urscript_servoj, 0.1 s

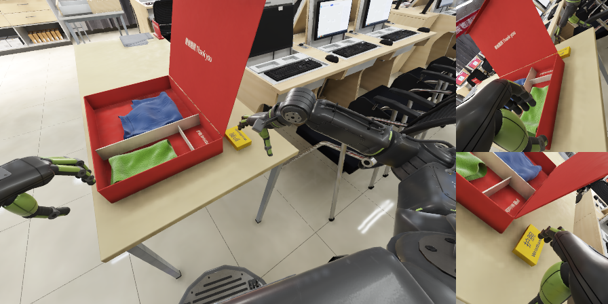R joints 56 59 -53 117 58 -71 33, 483 -227 89, -1 0 -100, 95 32 -1, 96, tips 15 -28 113, 21 124 112, 4 126 112, -12 125 110, -29 118 91. L joints 82 96 -68 143 93 -46 10, 340 225 203, 20 -16 -97, -73 63 -26, 50, tips 15 -14 124, 21 -79 126, 4 -79 125, -13 -80 122, -27 -82 109. Torso joints 335. Base. Head -16 49. Camera 96 -21 521, 64 -18 -75, -28 -96 0
servoj([0.9699, 1.0345, -0.9292, 2.0338, 1.0184, -1.2459, 0.5726]) # right
rq_move(0) # right
set_thumb([0.015, -0.028, 0.113]) # right
set_index([0.021, 0.124, 0.112]) # right
set_middle([0.004, 0.126, 0.112]) # right
set_ring([-0.012, 0.125, 0.110]) # right
set_little([-0.029, 0.118, 0.091]) # right
servoj([1.4350, 1.6773, -1.1940, 2.5015, 1.6245, -0.8029, 0.1747]) # left
rq_move(122) # left
set_thumb([0.015, -0.014, 0.124]) # left
set_index([0.021, -0.079, 0.126]) # left
set_middle([0.004, -0.079, 0.125]) # left
set_ring([-0.013, -0.080, 0.122]) # left
set_little([-0.027, -0.082, 0.109]) # left
set_torso([0.335])
set_base([0.000, 0.000, 0.0000])
set_head([-0.2786, 0.8488])

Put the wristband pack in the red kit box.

servoj([0.9788, 0.9656, -0.9443, 1.9513, 0.9753, -1.2382, 0.5653]) # right
set_thumb([0.015, -0.025, 0.115]) # right
set_index([0.021, 0.122, 0.113]) # right
set_middle([0.004, 0.124, 0.113]) # right
set_ring([-0.013, 0.124, 0.110]) # right
set_little([-0.029, 0.120, 0.089]) # right
set_little([-0.028, -0.083, 0.109]) # left
set_base([0.000, 0.000, -0.0001])
